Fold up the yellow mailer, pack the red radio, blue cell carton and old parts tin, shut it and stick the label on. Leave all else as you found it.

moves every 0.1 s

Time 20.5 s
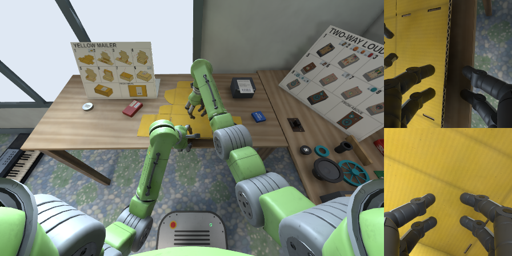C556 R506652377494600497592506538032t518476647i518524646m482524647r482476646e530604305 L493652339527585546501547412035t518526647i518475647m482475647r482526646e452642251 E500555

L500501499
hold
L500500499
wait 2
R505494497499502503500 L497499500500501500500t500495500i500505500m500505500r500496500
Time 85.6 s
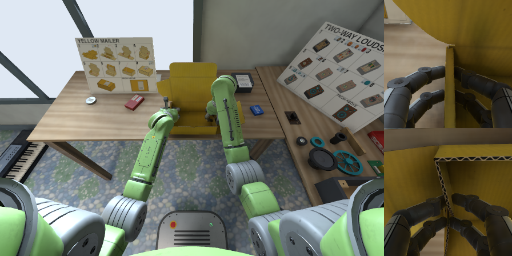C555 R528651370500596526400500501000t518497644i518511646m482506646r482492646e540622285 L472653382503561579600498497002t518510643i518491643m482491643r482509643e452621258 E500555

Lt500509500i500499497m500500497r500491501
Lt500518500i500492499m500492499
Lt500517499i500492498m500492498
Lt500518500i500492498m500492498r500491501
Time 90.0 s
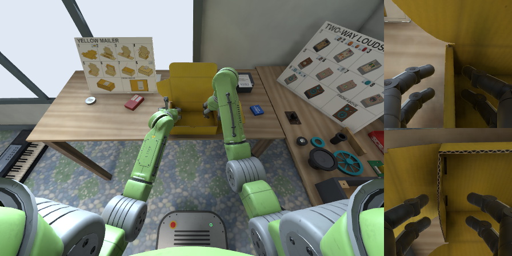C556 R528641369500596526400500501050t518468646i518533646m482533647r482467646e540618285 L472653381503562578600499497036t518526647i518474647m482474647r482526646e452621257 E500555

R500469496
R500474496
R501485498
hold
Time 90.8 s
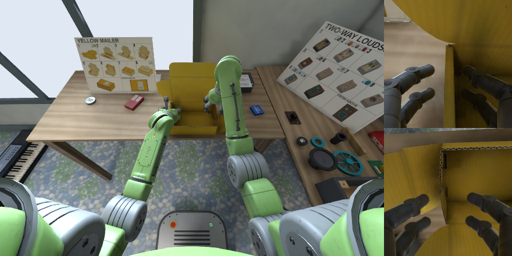C556 R528632368499597526400498504050t518468646i518533646m482533647r482467646e539611286 L472653381503562578600499497036t518526647i518474647m482474647r482526646e452621257 E500555

R511498500492517510500
R518496501488526515500
R522496501486532519500
R524496501485536521500
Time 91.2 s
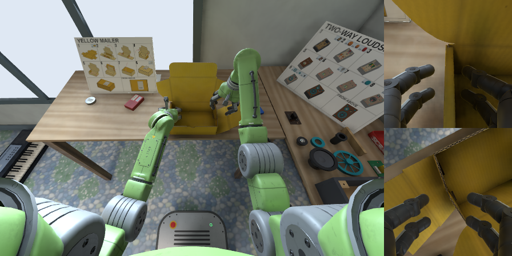C556 R535631368483598511414480546050t518468646i518533646m482533647r482467646e546601290 L472653381503562578600499497036t518526647i518474647m482474647r482526646e452621257 E500555

R525495500485537522500
R524495500485537522500
R524496499484537521500
R524497499484537521500e524492498
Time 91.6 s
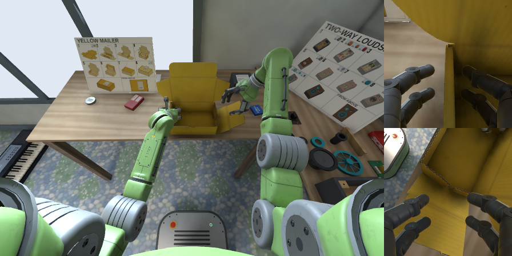C556 R545629368455589506462475589050t518468646i518533646m482533647r482467646e556592291 L472653381503562578600499497036t518526647i518474647m482474647r482526646e452621257 E500555

R524497499484537522500e523500495
R524497498484537522500 Le500505499
R524497498484537521500
R523497498485537521500
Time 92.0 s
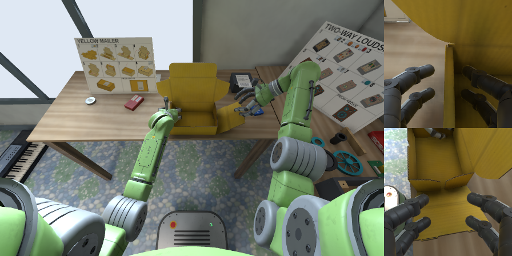C556 R555628368435573519523496597050t518468646i518533646m482533647r482467646e565592287 L472653381503562578600499497036t518526647i518474647m482474647r482526646e452622257 E500555

R523498499485537522500
R526503499484536522500
R530508500485536521500
R531517501486533519500
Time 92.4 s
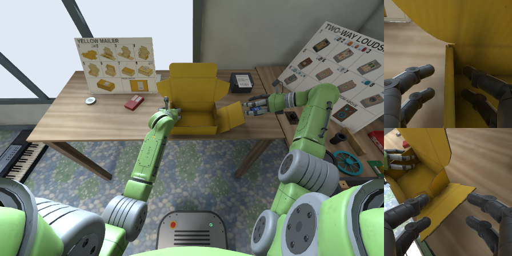C556 R567630368430557542567532568050t518468646i518533646m482533647r482467646e569595278 L472653381503562578600499497036t518526647i518474647m482474647r482526646e452622257 E500555

R529526502488528516500
R518532502493518510500
R504534501497509504500
R492531500499504501500
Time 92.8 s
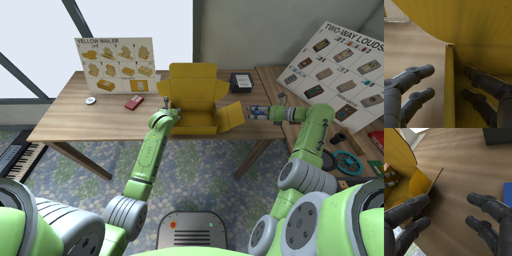C556 R573643370433552553575548547050t518468646i518533646m482533647r482467646e570601274 L472653381503562578600499497036t518526647i518474647m482474647r482526646e452622257 E500555

R484525499
R477514499
R472503499
R472492499
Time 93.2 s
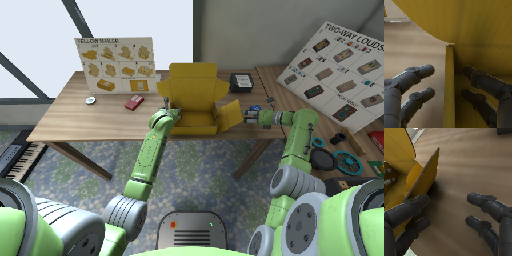C556 R563648370434553554575547546050t518468646i518533646m482533647r482467646e566604271 L472653381502562578600499498036t518526647i518474647m482474647r482526646e452622257 E500555

R475484499
R477479500500501499500
R477477500500502498500
R476478499500503497500
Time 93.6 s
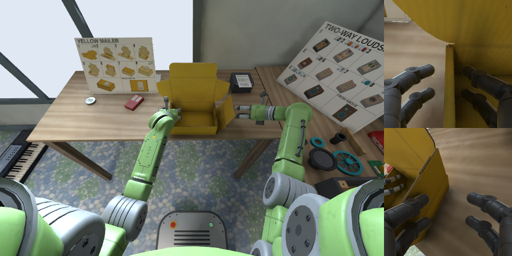C556 R553639370437554555578545544050t518468646i518533646m482533647r482467646e560605267 L472653381502562578600499498036t518526647i518474647m482474647r482526646e452622258 E500555

R474481499500504496500
R471485499500506494500t501499500
R470489499500507493500
R469494500501508492500
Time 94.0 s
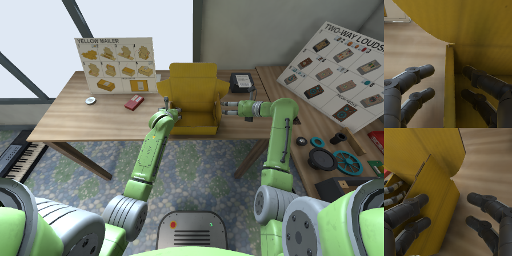C555 R541634370448560561586537536051t519467646i518533646m482533647r482467646e553610260 L472653381502562578600499498036t518526647i518474647m482474647r482526646e452622258 E500555

R468498502502510490500
R470505505502512488500
R473511507503513488500r500497501
R480513506504512489500
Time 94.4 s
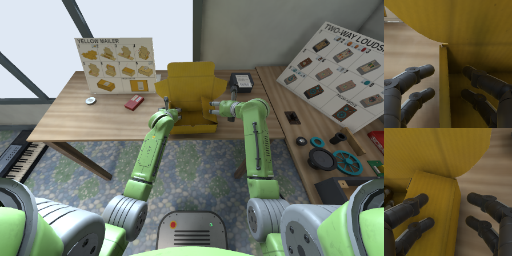C555 R531635373468565569595523522051t519467646i518533646m482533647r482472645e548612255 L472654381503562578600499497036t518526647i518474647m482474647r482526646e452622258 E500555

R486513505503509491500r500493502
R493510503502505495500r500492502
Rr500493502
hold
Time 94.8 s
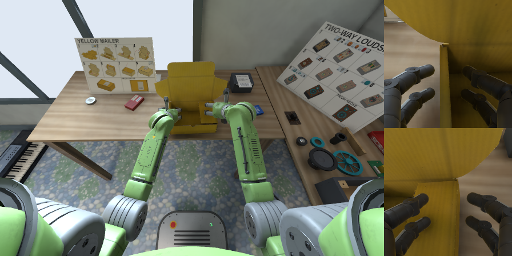C555 R527638375480564574598514515051t519467646i518533646m482533647r482466647e546614253 L472654381503562578600499498036t518526647i518474647m482474647r482526646e452622258 E500555

hold
R500507502500503497500t500504500i500496500m500495500r500505500
R500512504501506495500r500506499e498509501 Le500501498
R502517506503508493500t500504500i500496500m500495500r500506499
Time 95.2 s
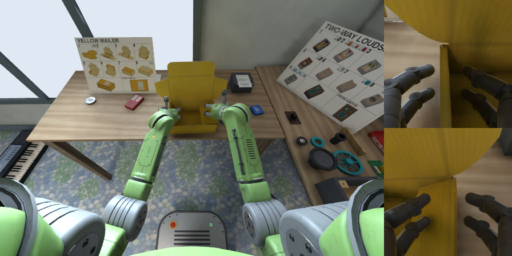C555 R528641376487564575599509509045t519470646i518530646m482529647r482467647e546615254 L472653381503562578600499498036t518526647i518474647m482474647r482526646e452621258 E500555

R503520508504509492500t500504500i500496500m500495500r500506499
R503522508503508492500t500504500i500496500m500496500r500501500
R503520508503505492500t500504500i500496500
R503516506502503493500t500503499i500495499m500494498r500507499
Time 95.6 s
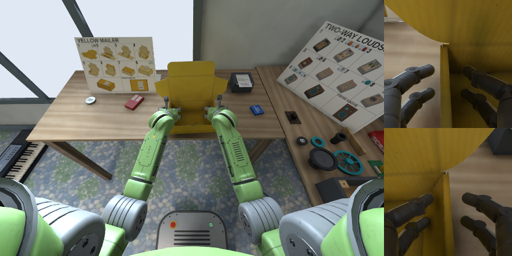C555 R529650379501562579600498500036t519475646i518526646m482525647r482466647e545619255 L472653381502562578600499498036t518526647i518474647m482474647r482526646e452621258 E500555

R502511504501502495500t500513496i500481494m500480493r500524494
R501506502t500523491i500467485m500466484r500539485
R501502500500500499500t500523490i500467484m500467483r500538483
Rt500489504i500511504m500512504r500498502
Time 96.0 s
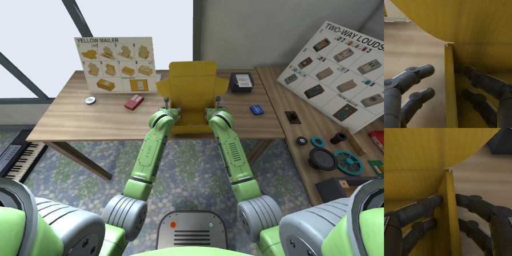C556 R529652380504561579600495498009t519488642i518513642m482512642r482479644e544620256 L472653381502562578600499498036t518526647i518474647m482474647r482526646e452621258 E500555

Rt499485505i500515505m500516505r500497503
Rt499483506i500517506m500519506r500495504
Rt499500502i500506502m500506502r500497501
Rt500512500
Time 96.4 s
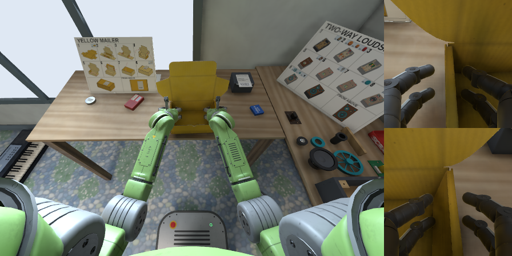C556 R529652380504561579600495499036t518475647i518527648m482527648r482473647e544620256 L472653381502562578600499498036t518526647i518474647m482474647r482526646e452621258 E500555

R501500499500500501500t500514499m500497499
R501500499500500503500t500504498i500490497m500490497r500511497
R501500500500500505500t500511493i500474490m500474490r500528490
R502500500500500506500t500522486i500459478m500459478r500543478
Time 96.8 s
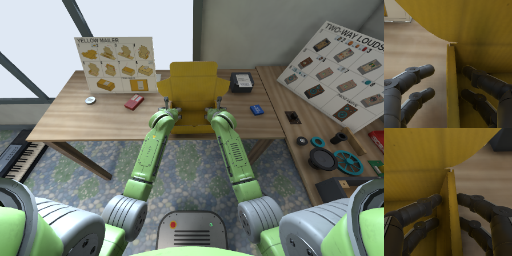C556 R529652380501562579600500499012t518488644i518515644m482515644r482481645e544620256 L472653381502562578600499498036t518526647i518474647m482474647r482526646e452621258 E500555

R503499500500500507500t500526484i500460474m500460474r500543473
R502499499500500508500t500523486i500464477m500463476r500540475
R500499499501500508500i500470481m500467479r500526485
R500499499501500507500i500471482r500525485
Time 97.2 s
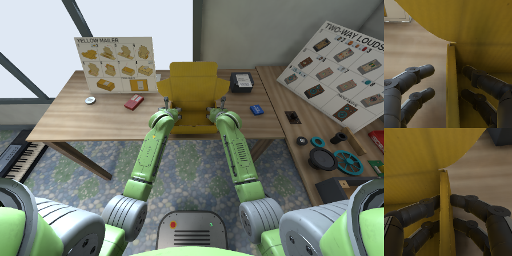C556 R530652380494562579599511499003t518489642i518508641m482512642r482493641e545620255 L472653381502562578600499498036t518526647i518474647m482474647r482526646e452621258 E500555

R500499499501500506500
Ri500472482m500466478
hold
hold
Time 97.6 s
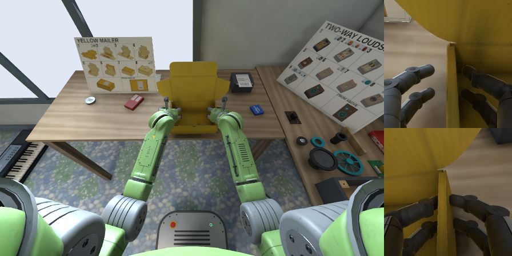C556 R530652380492561579599514499003t518489643i518507641m482512642r482493641e545620254 L472653381502562578600499498036t518526647i518474647m482474647r482526646e452621258 E500555

R499499500500500499500
R498500500500500496500
R497502499501501493500
R497504499501501491500
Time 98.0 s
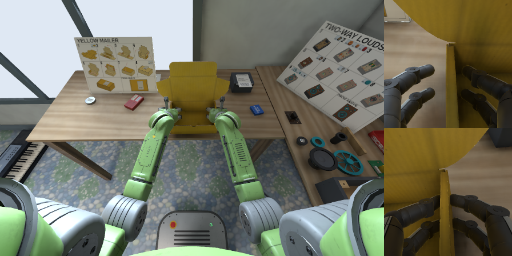C556 R530652380496562579600507499003t518489642i518508642m482511642r482492642e545620255 L472653381502562578600499498036t518526647i518474647m482474647r482526646e452621258 E500555

R497507499500501493500
R498510499500501496500
R499512499i500471481m500469479r500527484
R499514498
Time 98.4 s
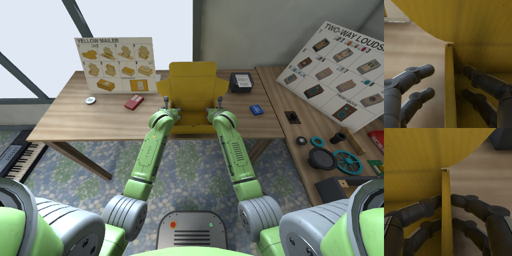C555 R529653381499562579600501500003t518490642i518509642m482510642r482491642e544620257 L472653382502562578600499498036t518526647i518474647m482474647r482526646e452621258 E500555

Ri500470479r500531479
hold
hold
Rt500486500i500508500m500505498r500509501
Rt500482500i500508499m500508498
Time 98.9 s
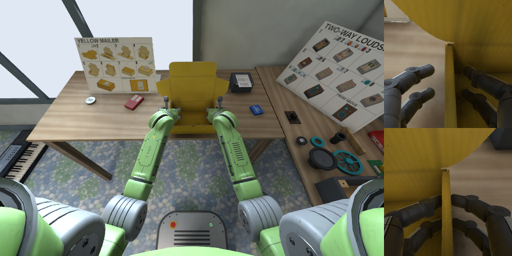C555 R529653381499562578600502500005t518489642i518510642m482510642r482491642e544620257 L472653382502562578600499498036t518526647i518474647m482474647r482526646e452621258 E500555

Rt500483499i500508498m500508498
R500512499t500486500i500509498m500508497r500509500
Rt500498501i500509501m500509500r500509500
Rt500502502i500505503m500504502
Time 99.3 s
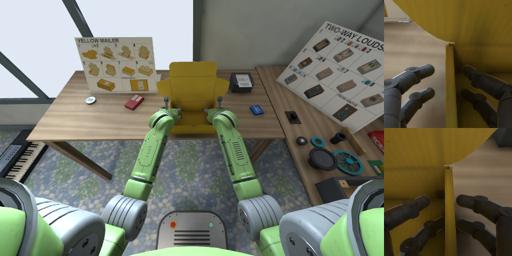C555 R529653381498564577600502501034t518470642i518520640m482520639r482493647e545620257 L472653381502562578600499498036t518526647i518474647m482474647r482526646e452621258 E500555

Rt500505502m500501503r500509499
Rm500498502r500509496
Rt500502500r500508495
Ri500499500r500503496
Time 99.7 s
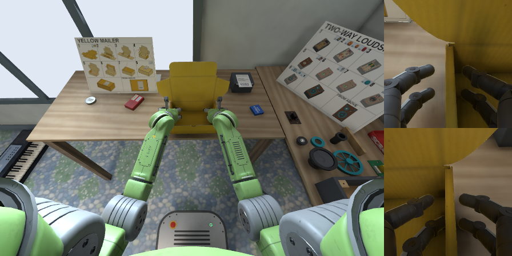C555 R529654381498564577600502501032t518475643i518522643m482521642r482494647e545619257 L472653381502562578600499498036t518526647i518474647m482474647r482526646e452621258 E500555

Rr500500497
Rr500500497
Rt500498503i500504504m500505505r500480500
R501510500504502498500r500477500
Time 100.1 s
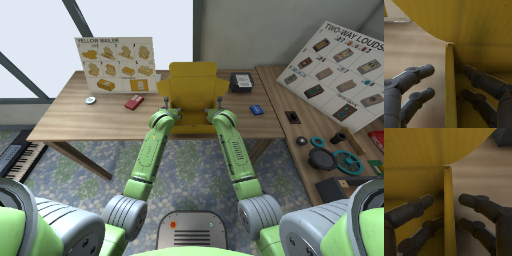C555 R529654381499564577600501500032t518475644i518522643m482522643r482489645e544619257 L472653381502562578600499498036t518526647i518474647m482474647r482526646e452621258 E500555

hold
R501508499r500493500
R501505499r500501500
R501502500r500503501
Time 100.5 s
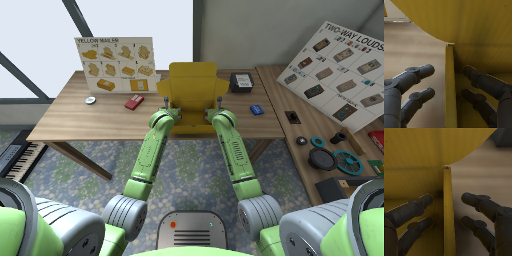C555 R529653380500564577600501500037t518473646i518526647m482526647r482472646e544619257 L472653381502562578600499498036t518526647i518474647m482474647r482526646e452621258 E500555

R500499500
R500496499
R500494499r500501500
R500495499
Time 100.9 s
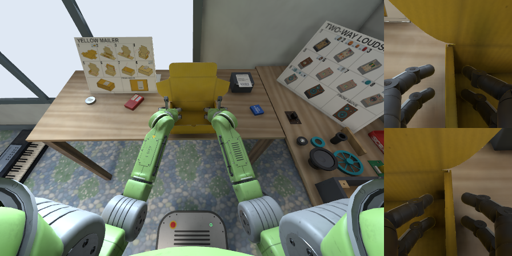C555 R529652380501562578600500499037t518473646i518526647m482526647r482473647e544620256 L472653381502562578600499498036t518526647i518474647m482474647r482526646e452621258 E500555

hold
R501499500
hold
Rt500502501i500499500m500499500r500501500 Li500501500m500501500
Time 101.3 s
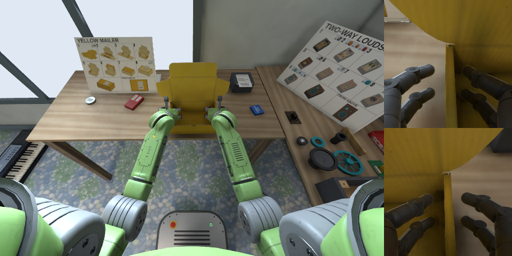C556 R530651380501561579600500499037t518473646i518526647m482526647r482474647e544620256 L472653381502562578600499498036t518526647i518474647m482474647r482526646e452621258 E500555

Rt500503499i500494498m500494498r500507498 Lt500499500r500499500
Rt500501500i500499500m500499500r500501500
hold
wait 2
R500499499
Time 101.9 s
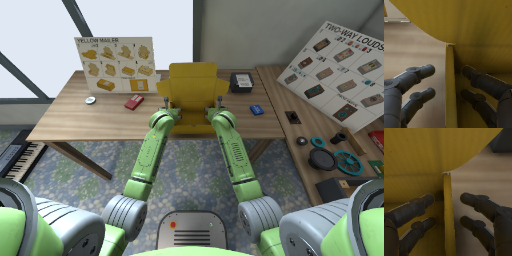C555 R530651380501561579600500499034t518475646i518524647m482524647r482475647e544620256 L472653381502562578600499498034t518525647i518475647m482474647r482526646e452621258 E500555

R500498498 L500502498
R500495496 L500500496
R499489492 L500494492
R500482487 L499487488
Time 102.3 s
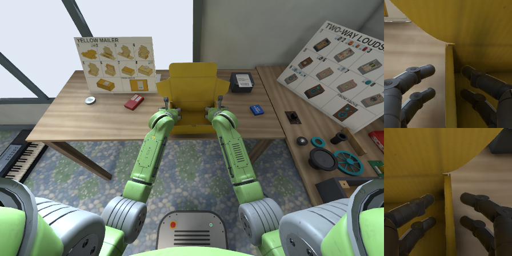C556 R529649378501561579600500499034t518475646i518524647m482524647r482475647e545619253 L472652379502562578600499498034t518525647i518475647m482474647r482525646e452621256 E500555

R500474485 L499479486
R500469485 L500472485
R502466487499498498500 L500466488
R504467489498495495500 L499463491499501502500
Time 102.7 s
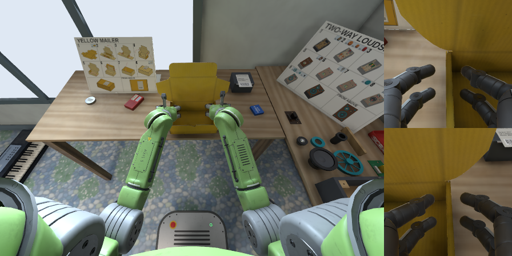C555 R530636372501562579600499500034t518475646i518524647m482524647r482475647e546615250 L472640374502561579600499498034t518525647i518475647m482475647r482525646e451618252 E500555

R509476492496489487500 L496465494498505506500
R514487493493482478500e500495503 L491469497497510511500e502511515
R518496494491475473500 L484479500495518519500e502514521
R521502494490471470500 L479487504493525526500e500499521
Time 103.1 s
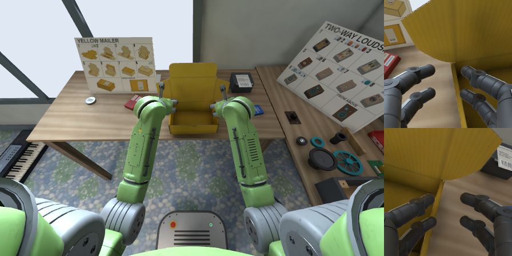C555 R535630369500569573592471527034t518475646i518525647m482525647r482475647e546613252 L468628373503565576597517482034t518525647i518475647m482475647r482525646e451620257 E500555

R522504494490469470500 L476491506492528530500
R521504493490467471500 L474491506493530530500
R521504494490466472500 L474492505492532528500
R522504494490465473500 L475492505492533528500
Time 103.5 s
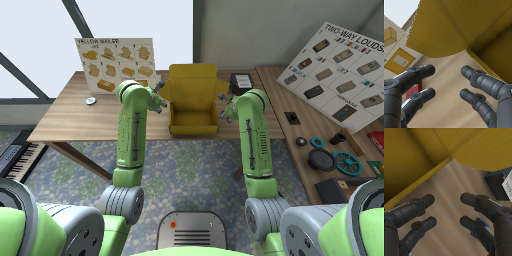C556 R545633366500579561548447570034t518475646i518525647m482525647r482475647e547612256 L457625375505575566563549440034t518525647i518475647m482475647r482525646e450616266 E500555

R522504494489464475500 L476495506492533527500
R521504494489463477500 L477498506492534525500
R521504494490462478500 L479505505493535524500
R521504494490461480500 L481512504493536522500
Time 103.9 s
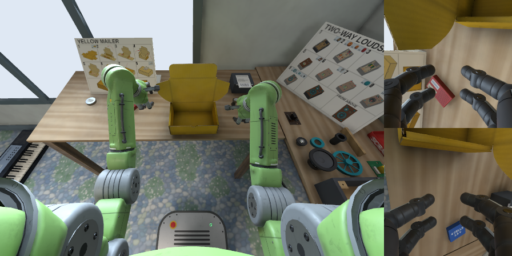C556 R554636363499588547482454587034t518475646i518525647m482525647r482475647e549610262 L447625378505583555502555416034t518525647i518475647m482475647r482525646e447611276 E500555

R521504494489461481500 L483516503492537521500
R522504494489460482500 L483518504493538520500
R522504494490459485500 L483519504493539519500
R521504494490459487500 L484519503493539517500
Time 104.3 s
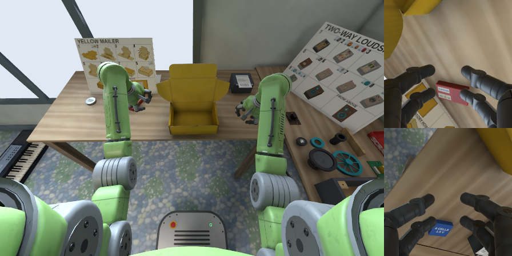C556 R564638360499595531425479562034t518475646i518525647m482525647r482475647e552607270 L439634379506591541440537429034t518525647i518475647m482475647r482525646e443610284 E500555

R521504493490459488500 L484519503494540516500
R520504494491460490500 L483519504494540515500
R516503495493466492500 L484518504494541513500
R512502496495475495500 L484519503494541511500
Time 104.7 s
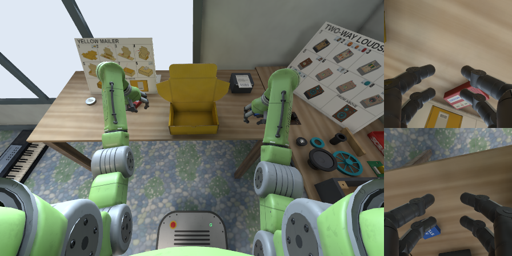C556 R572640357499598518401497511034t518475646i518525647m482525647r482475647e556606276 L432643381507596528404514477034t518525647i518475647m482475647r482525646e440609292 E500555

R506501497497487497500 L483519503495541510500
L484518503496540509500
L487514502496533507500
R500499499500500500500 L491510501497524505500
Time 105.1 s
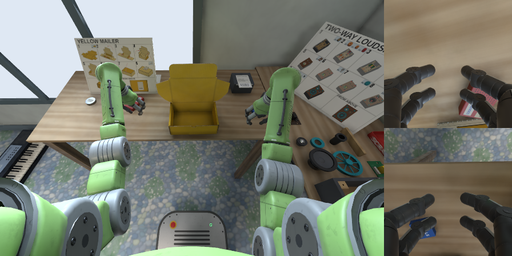C556 R574640357500599515400500499034t518475646i518525647m482525647r482475647e556605277 L425651382508598516406502534034t518525647i518475647m482475647r482525646e436608299 E500555

L496505501499513503500
L499501500500504501500
hold
hold
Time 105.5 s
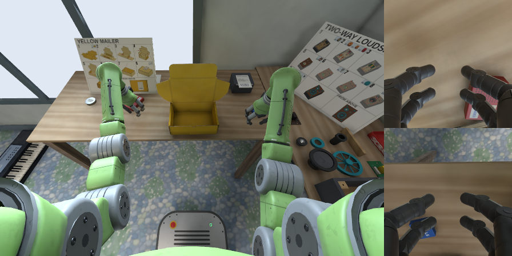C556 R574640357500599515400500499034t518475646i518525647m482525647r482475647e556605277 L424652383507599514410500545034t518525647i518475647m482475647r482525646e436608301 E500555

hold
R500494499e500495501 L500494499e500495501
R500486499e500487501 L500486499e500487501
R500479499e500481501 L501479499e500480501
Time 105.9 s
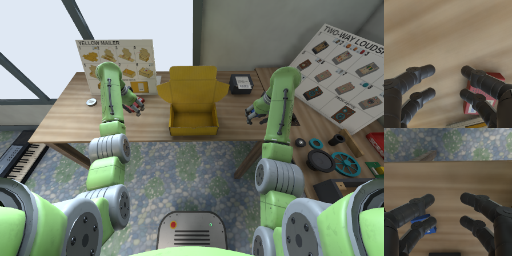C556 R574640357500599515400500499034t518475646i518525647m482525647r482475647e556606277 L424652383507599514410500544034t518525647i518475647m482475647r482525646e436609301 E500555

R500478498e500479501 L501478498e500479501
R500482498e500482501 L500482498e500481501
R500490499e500490501 L500490499e500488501
hold
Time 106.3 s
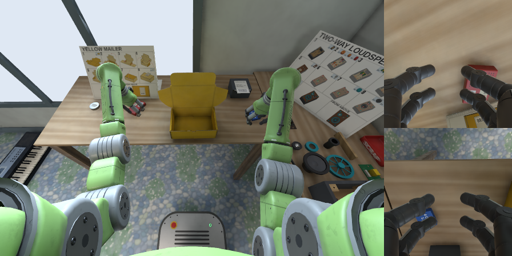C556 R574640357500599515400500499034t518475646i518525647m482525647r482475647e556605277 L424653383507599514410500544034t518525647i518475647m482475647r482525646e436608301 E500555

hold
hold
hold
hold
B504502500
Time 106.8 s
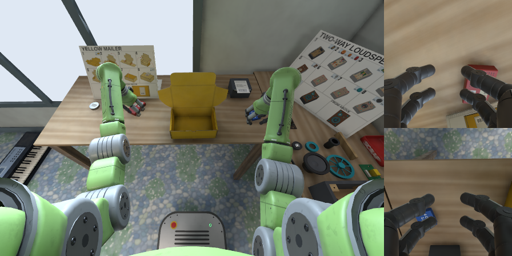C556 R574640357500599515400500499034t518475646i518525647m482525647r482475647e556605277 L424652383507599514410500544034t518525647i518475647m482475647r482525646e436608301 E500555

B514506500
B527512500
B536516500
L497504504 B538517500
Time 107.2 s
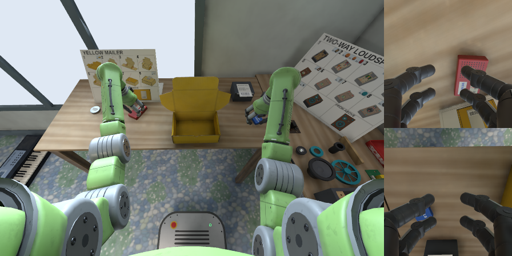C555 R574640358499599515400500499034t518475646i518525647m482525647r482475647e555605279 L424652384507599514410500544034t518525647i518475647m482475647r482525646e435608303 E500555

B534515500
B525511500
B512505500
hold
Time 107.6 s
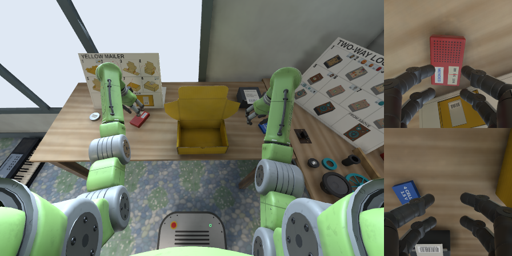C556 R574640355500599514400500499034t518475646i518525647m482525647r482475647e558605274 L425653381507599513410501544034t518525647i518475647m482475647r482525646e437608297 E500555

hold
hold
hold
hold
